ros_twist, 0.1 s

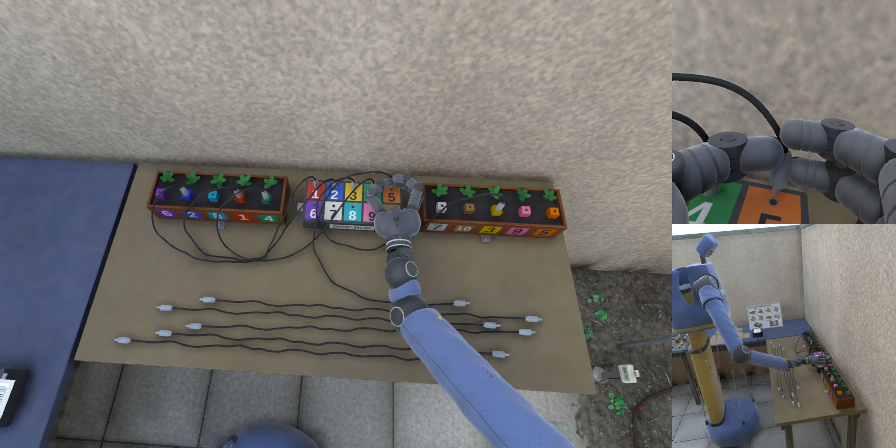R 921 -409 102, 100 1 -7, 2 -99 13, 0, tips 0 -12 158, 15 7 158, -15 14 160. Base. Camera 423 -278 927, 40 2 -91, 2 -100 -1

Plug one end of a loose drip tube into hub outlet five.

twist: {linear: {x: 0.016, y: -0.005, z: -0.021}, angular: {x: 0.00, y: 0.00, z: 0.00}}
gripper: {position: 0.000}
thumb: {thumb_x: 0.000, thumb_y: 0.000, thumb_z: 0.000}
index: {index_x: 0.000, index_y: 0.000, index_z: 0.000}
middle: {middle_x: 0.000, middle_y: 0.000, middle_z: 0.000}
cmd_vel: {linear: {x: 0.000, y: 0.000}, angular: {z: 0.00}}
